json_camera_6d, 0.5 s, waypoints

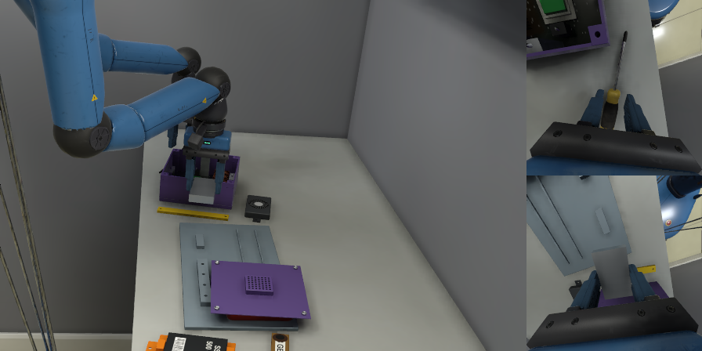R -127 21 1513, -11 91 40, -99 -11 0, 51. L -218 -82 1853, -11 91 40, -92 -25 31, 38. Base. Camera 735, 11 -91 -40
{"right": {"position": [-0.127, 0.021, 1.513], "rotation": [-0.043, 0.393, -0.919, -0.994, -0.114, -0.002], "gripper": 0.051}, "left": {"position": [-0.218, -0.082, 1.853], "rotation": [-0.378, 0.335, -0.863, -0.919, -0.247, 0.307], "gripper": 0.038}, "base": [0.000, 0.000, 0.000]}

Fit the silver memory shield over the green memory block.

{"right": {"position": [-0.166, -0.039, 1.679], "rotation": [-0.044, 0.399, -0.916, -0.993, -0.116, -0.003], "gripper": 0.041}, "left": {"position": [-0.218, -0.082, 1.854], "rotation": [-0.378, 0.335, -0.863, -0.919, -0.246, 0.307], "gripper": 0.038}, "base": [0.000, 0.000, 0.000]}
